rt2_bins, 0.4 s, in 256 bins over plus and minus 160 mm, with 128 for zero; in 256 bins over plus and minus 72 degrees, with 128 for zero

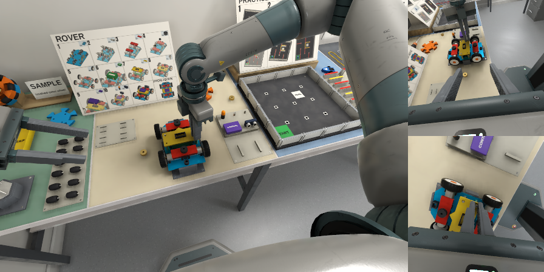R 501 -100 84, 0 0 -100, -98 -22 0, 7. L 463 200 196, 0 -82 -57, -100 0 0, 70. Base. Camera 126 -19 589, 57 -17 -80, -27 -96 0

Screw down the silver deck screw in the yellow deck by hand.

0 128 128 128 128 128 128 246 128 128 128 128 128 128 116 128 128 128
